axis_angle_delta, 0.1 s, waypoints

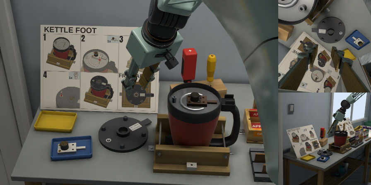R 945 406 225, 34 27 -90, -62 78 0, 45. Camera -153 308 1007, 80 7 -59, 7 -100 -1

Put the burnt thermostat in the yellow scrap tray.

position: -0.9 -3.3 3.7; rotation: -0.28 0.60 0.75 2.5
